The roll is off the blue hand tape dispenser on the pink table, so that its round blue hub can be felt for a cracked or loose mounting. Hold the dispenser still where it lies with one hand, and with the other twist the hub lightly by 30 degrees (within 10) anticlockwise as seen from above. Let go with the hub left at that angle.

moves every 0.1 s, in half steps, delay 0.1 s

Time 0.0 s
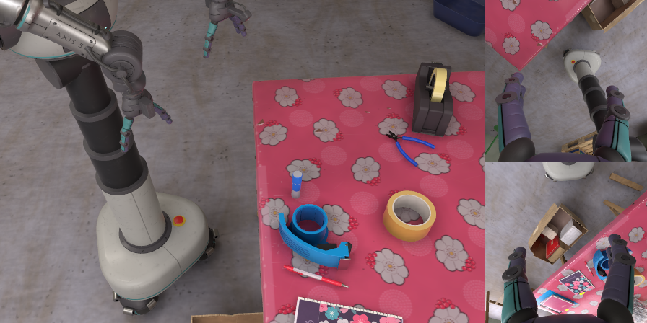C552 R448655388500600500569500572083t500450596i508549597m492549597e404579386 L484644438500600500430500428083t500550596i508451597m492451597e479579489

hold
R506498501501506496500 L505500495498510498500t500496500i500504500m500504500
R516494501504518489500 L513498485497524496500t500493500i500507500m500507500
R528490498510532480500 L525498470494544493500t500490500i500510500m500510500
R542486497516544470500 L536500456491566487500t500489500i500510500m500510500
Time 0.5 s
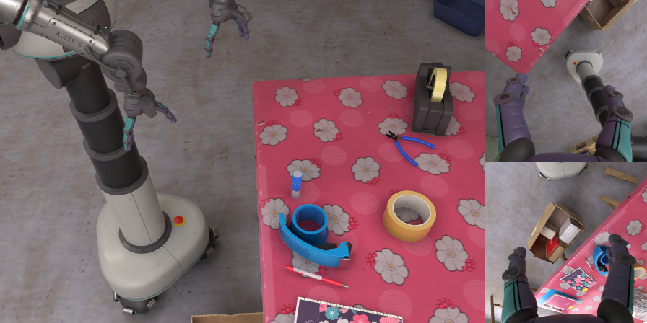C552 R452654388509600503578491562083t500450596i508549597m492549597e403578385 L487643435503600498418501443074t500543596i508458597m492458597e480580487

R551484500522552467500 L541500451492576483500t500491500i500511500m500511500e520522476
R553484499528554468500 L543498450494580483500t500493500i500511500m500511500
R553484499530552469500 L545498450494580481500t500495500i500511500m500511500
R553484499532550469500 L543498448496578478500t500495500i500511500m500511500
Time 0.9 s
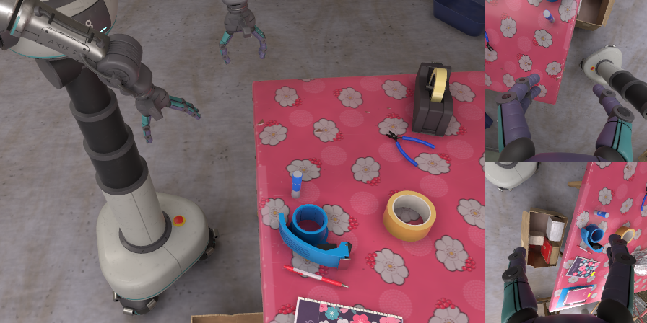C552 R464650388536592513590462523083t500450596i508549597m492549597e403580383 L497643423511599488401511498052t500534596i508471597m492471597e484584481

R551484500537550470500 L543498448497578476500t500494500i500512500m500512500
R553484499541548473500 L543498448499578476500t500493500i500511500m500511500
R553484499546544474500 L543498450503578473500t500492500i500505500m500505500e512526467
R553484499548540474500 L543500450504578471500t500492500i500504500m500504500e510528467
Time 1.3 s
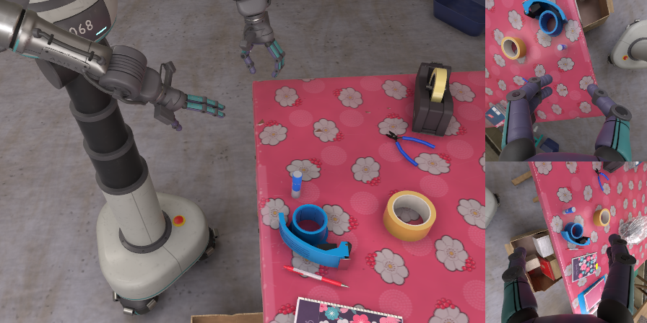C552 R477647388560577523580445476083t500450596i508549597m492549597e403585377 L507643412520596479420528554033t500526597i508482597m492482597e486589474

R553484499550538475500 L543500448506576468500t500491500e505526464
R553486501552536477500 L543498448505576466500t500494500
R553486501554532477500 L545498450507574466500t500498499i500502499m500502499
R553484499557530478500 L545498450511572463500t500492497i500507498m500507498
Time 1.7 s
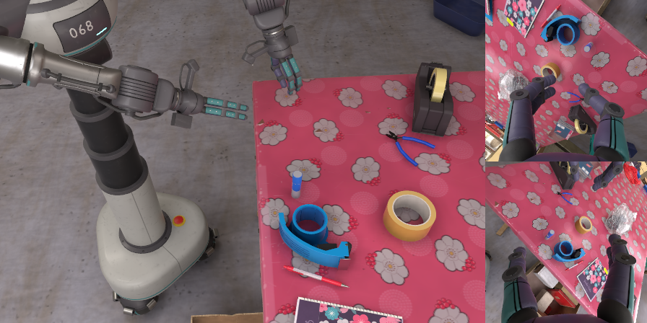C552 R489643389579553530558451434083t500450596i508549597m492549597e404598371 L517643400528591469471538588023t500518596i508484597m492484597e487595466

R553484499559526480500 L543498448512572461500t500498500i500501500m500501500
R553486499561522479500 L543498448514572460500
R551486500559516480500 L541498451514568460500t500501501i500497501m500497501
R547488501556512482500 L538498456514562460500
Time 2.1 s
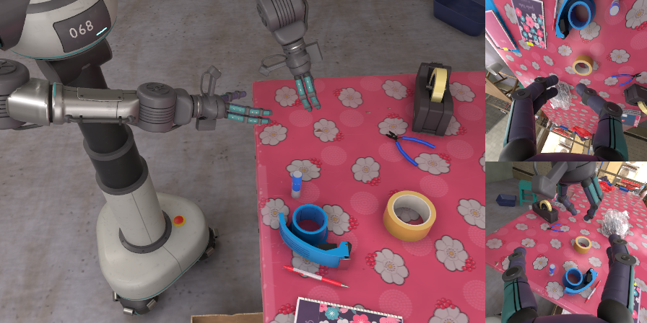C552 R501639389590526534539481410083t500450596i508549597m492549597e408616369 L526643389535585461530529591019t500516596i508486597m492486597e485602455

R539490500546508485500 L532500465512548467500
R527492501533506489500 L521500475510534478500
R515496501519504494500 L511498485505520487500
L505498495501508494500
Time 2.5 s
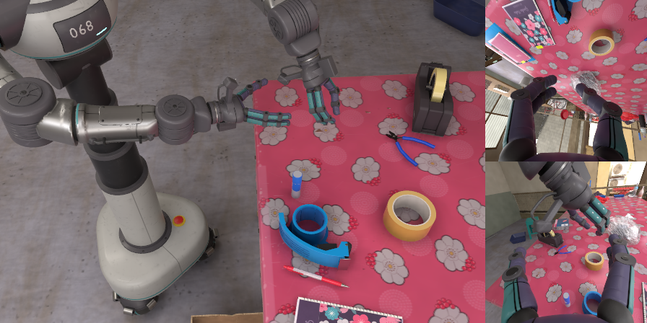C552 R507638388594509534534503406083t500450596i508549597m492549597e412626373 L531643383539581457558515580020t500516596i508485597m492485597e481609446

L502498500
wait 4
R500498502
hold
R498498500
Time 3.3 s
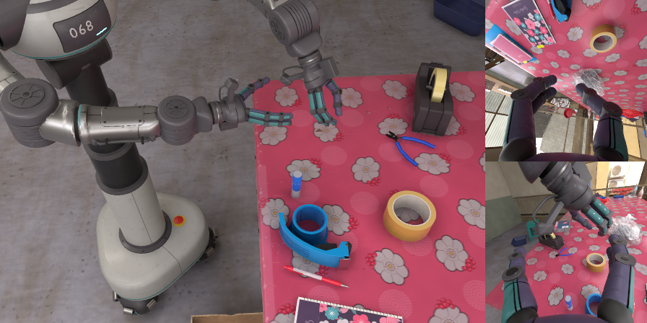C552 R508637389594509534534503406083t500450596i508549597m492549597e412626373 L532643383539581457559514580020t500516596i508485597m492485597e481609446

R498498500
hold
hold
R500506500 L500504500
R500514500e500516502 L500514500e500516500
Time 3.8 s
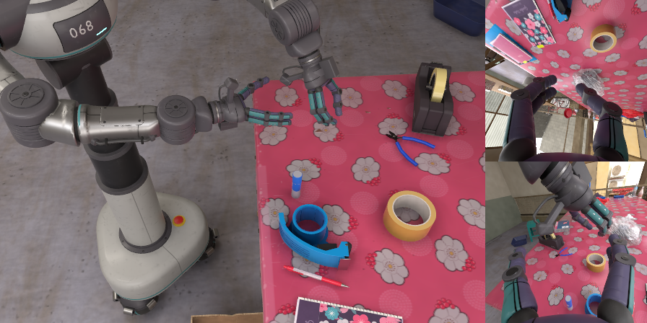C552 R507637389594509534534503406083t500450596i508549597m492549597e412626373 L532643383539581457559514580020t500516596i508485597m492485597e481609446

R500522502e500526500 L498524500e500528500
R498532502e500534500 L498532500e500536500
R498540500e500540500 L498540500e500540500
R500548500e500546502 L500548502e502544502
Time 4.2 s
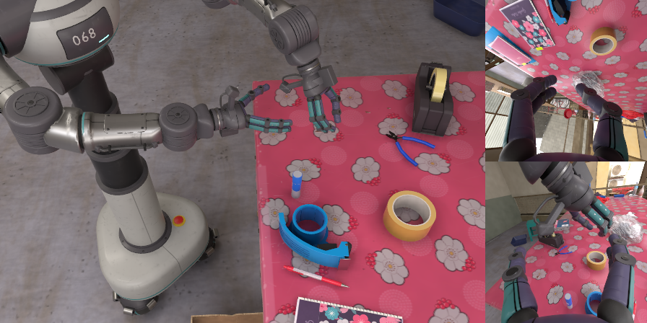C552 R507644389594509534534503406083t500450596i508549597m492549597e412634373 L532649383539581457559514580020t500516596i508485597m492485597e481617446

R500552500e500550502 L500552502e502548502
R500548500e500548502 L500548500e500546500
R498542500e500544500 L500542500e500544500
R498540500e500540500 L498540500e500540500
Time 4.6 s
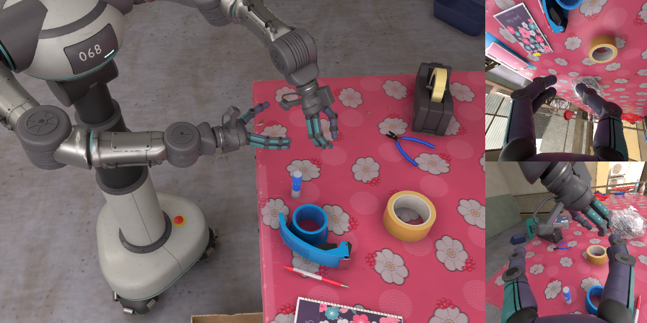C552 R508655389594509534534503406083t500450596i508549597m492549597e412645374 L532660383539581457559514580020t500516596i508485597m492485597e481627446

R500542500e500542500 L498540500e500540500
R500542502e500544502 L500542500e500544500
R500538502e500540500 L500540500e500540500
R500540500e500538500 L500540502e500540500
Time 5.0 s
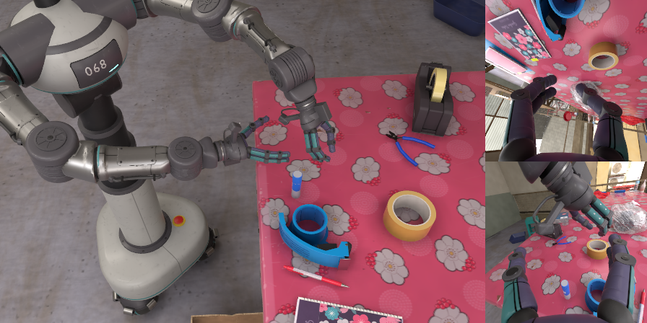C552 R507664389594509534534503406083t500450596i508549597m492549597e412654374 L532670383539581457559514580020t500516596i508485597m492485597e481636446

R498542500e500542500 L498540500e500542500
R498540500e500542500 L498538500e500542500
R500542500e500544500 L500542500e500544500
R500540500e500540500 L500542500e500542498
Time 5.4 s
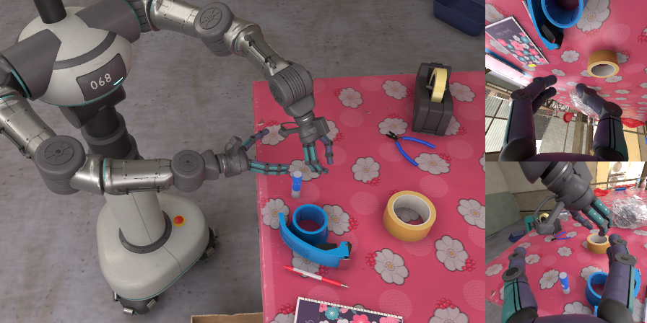C552 R507673389594509534534503406083t500450596i508549597m492549597e412663374 L532679383539581457559514580020t500516596i508485597m492485597e481646446

R500538500e500538500 L500540500e500540500
R498538500e500540500 L498538500e500538500
R498542500e500542500 L498540502e500540500
R500542500e500542500 L500540500e500544500
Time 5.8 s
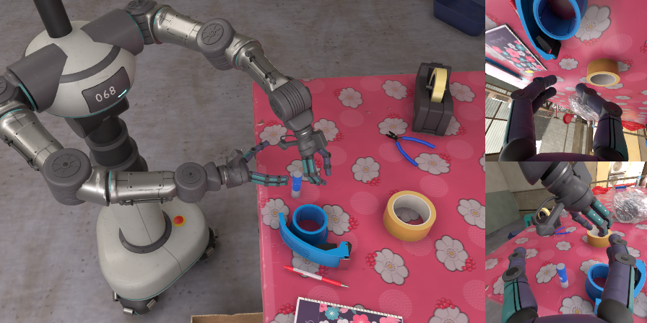C552 R507683389594509534534503406083t500450596i508549597m492549597e412672373 L532688383539581457559514580020t500516596i508485597m492485597e481654446

R500538500e500540502 L500538500e500542498
R500536502e500538500 L500538500e500538500
R500536500e500536500 L500536500e500536500
R500534500e500536500 L500534502e500536500
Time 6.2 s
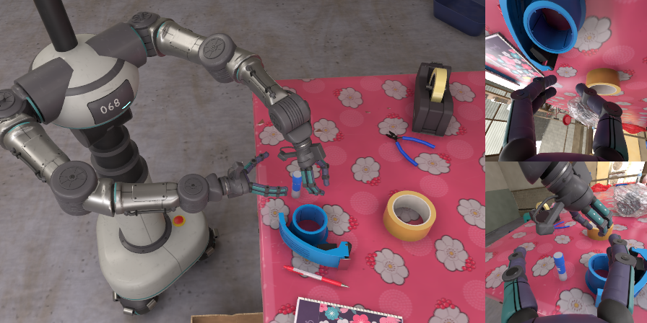C552 R507690389594509534534503406083t500450596i508549597m492549597e412679374 L532696383539581457559514580020t500516596i508485597m492485597e481661446

R498530500e500534498 L498528500e498536498
R498522500e500524498 L498520500e498530498
R500510500e502512500 L500512500
hold
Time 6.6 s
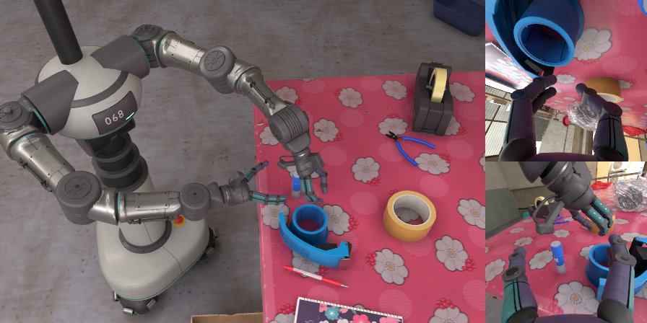C552 R507697389594509534534503406083t500450596i508549597m492549597e412686373 L532702383539581457559514580020t500516596i508485597m492485597e481669446

hold
hold
hold
R498510500 L498510500
R496522501 L496520499
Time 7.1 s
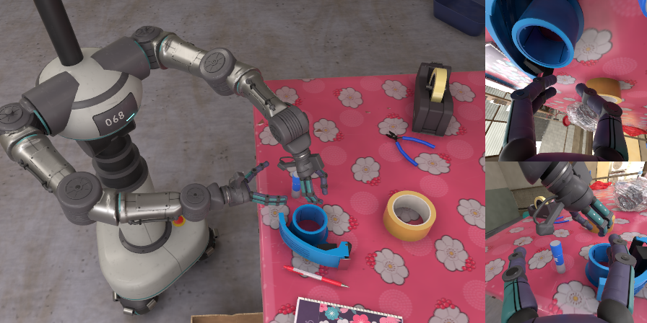C552 R507697389594509534534503406083t500450596i508549597m492549597e412687373 L532703383539581456559514580020t500516596i508485597m492485597e481669446

R498528500 L495526497502500500500
R498532500 L495530497
R498532500 L498532498
R500532500 L500530500
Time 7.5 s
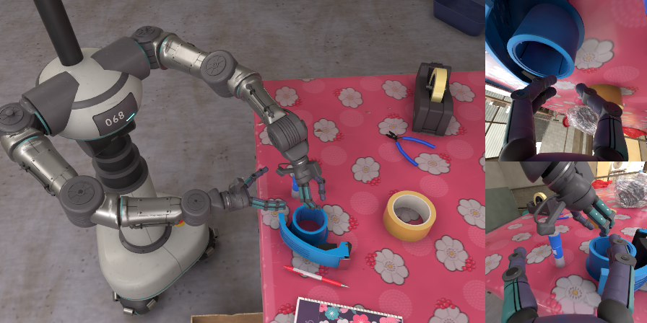C552 R507704389594509534534503406083t500450596i508549597m492549597e412692375 L531709382539581457559513580020t500516596i508485597m492485597e482672446

R500528500 L500528500
R498524500 L500522500
R498516500 L500516500
R500510500 L500510500
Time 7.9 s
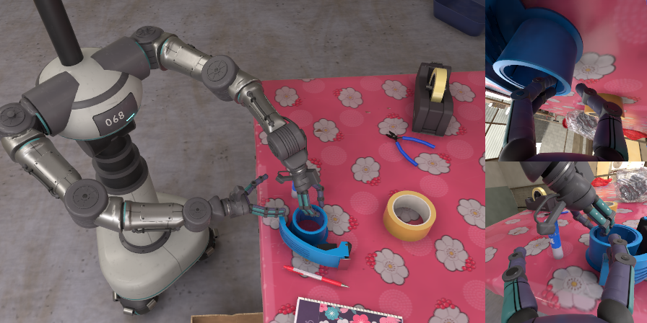C552 R507710389594509534534503406083t500450596i508549597m492549597e412695376 L531715382539581457559513580020t500516596i508485597m492485597e481675445

hold
R500506500 L500502500
hold
hold
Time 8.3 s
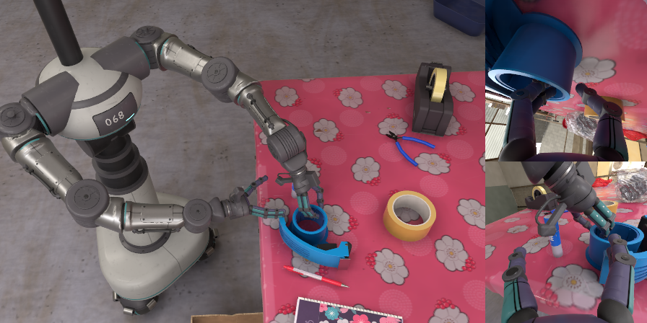C552 R507710389594509534534502406083t500450596i508549597m492549597e412696376 L531716382539581457559513580020t500516596i508485597m492485597e481675445

Lt500498500i500502500m500502500
Lt500495500i500506500m500506500
Lt500495500
Lt500495500i500506500m500506500
Lt500495500i500506500m500506500
Lt500495500i500506500m500506500
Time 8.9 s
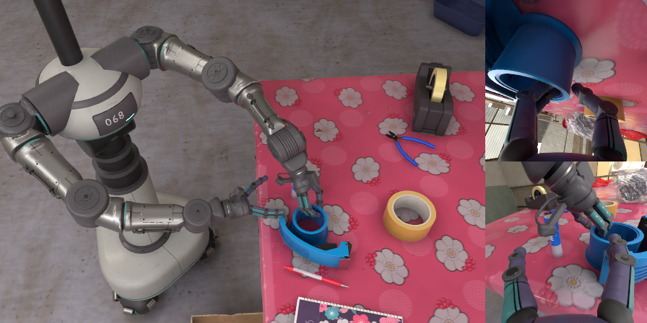C552 R507710389594509534534501406083t500450596i508549597m492549597e412696376 L531716382539581457559513580008t500510596i508491597m492491597e481675445

Lt500495500i500506500m500506500
Lt500498499i500502499m500503499
Lt500494497i500504498m500506497
Lt500492496i500505497m500507496
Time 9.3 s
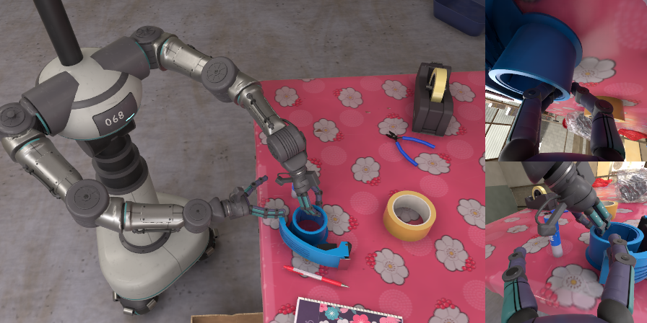C552 R507710389594509534534501406083t500450596i508549597m492549597e412696376 L531716382539581457559513580004t500509597i508494597m492493598e482675445

Lt500491496i500506497m500508496
Lm500508497
L500500500
L498500500500494500500
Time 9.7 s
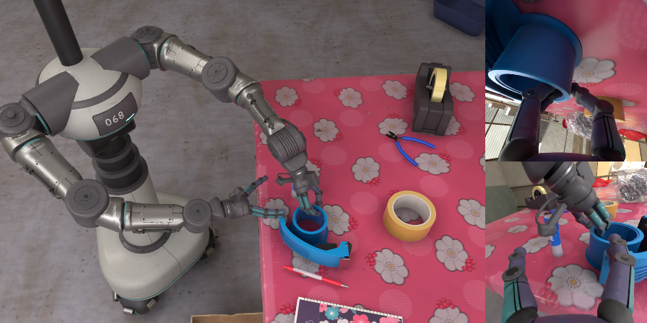C552 R507710389594509534534501406083t500450596i508549597m492549597e412696376 L531716382539581457559513580003t500508596i508495597m492493597e482675445

L496500503500486500500
L493500504500474500500
L491500504500466500500
L490500502500464500500
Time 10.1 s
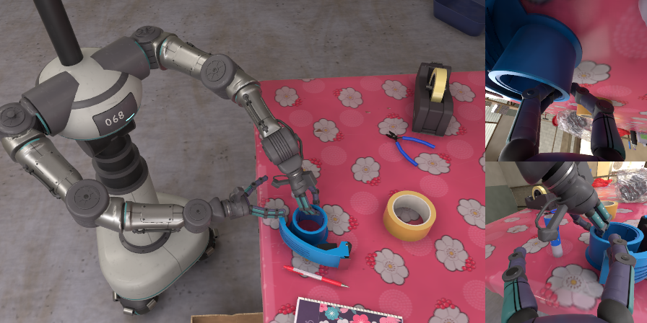C552 R507710389594509534534501406083t500450596i508549597m492549597e412696376 L529716383547581465544513589003t500508596i508495597m492493597e481672445

L490500500500464500500
L490500500500464500500
L490500500498468500500
L492500500498476500500
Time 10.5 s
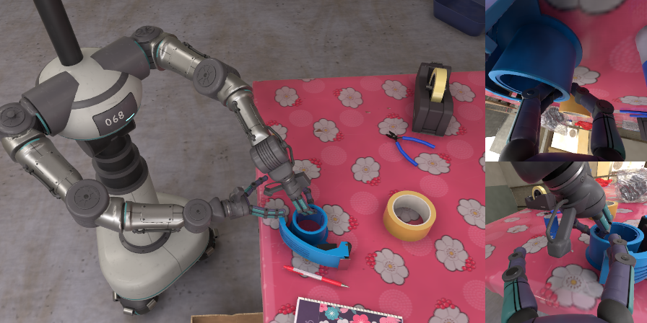C552 R507710389594509534534501406083t500450596i508549597m492549597e412696376 L528716383554581477521513597003t500508596i508495597m492493597e478672441

L496500501500484500500
L498500500
hold
hold
